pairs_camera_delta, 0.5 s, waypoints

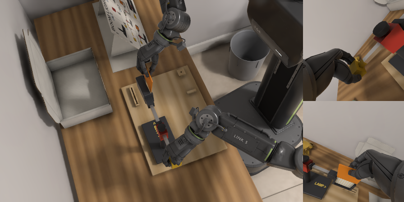R -11 -95 1191, 0 75 66, -97 18 -19, 0, tips 12 33 104, 20 44 106, 6 45 105, -9 36 47, -18 35 43. L 75 191 1141, -1 70 71, 92 -27 28, 30, tips 13 -17 104, 20 -59 105, 5 -60 106, -8 -36 47, -19 -35 42. Base. Camera 1289, -7 -46 -89

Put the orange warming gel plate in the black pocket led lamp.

R: position x=-2 y=+7 z=+8 rotation rx=-2.3 ry=-0.9 rz=-3.0 thumb thumb_x=+2 thumb_y=+11 thumb_z=-4 index index_x=-2 index_y=-6 index_z=-3 middle middle_x=-1 middle_y=-5 middle_z=-3 ring ring_x=+0 ring_y=-1 ring_z=+0 little little_x=+0 little_y=+0 little_z=+0 | L: position x=+0 y=+0 z=+0 grip=-15 thumb thumb_x=+1 thumb_y=-12 thumb_z=-2 index index_x=-1 index_y=+6 index_z=-1 middle middle_x=+0 middle_y=+6 middle_z=-2 ring ring_x=+0 ring_y=+1 ring_z=+0 little little_x=+0 little_y=+0 little_z=+0 | base forward=+0 left=+0 turn_left=+0.0
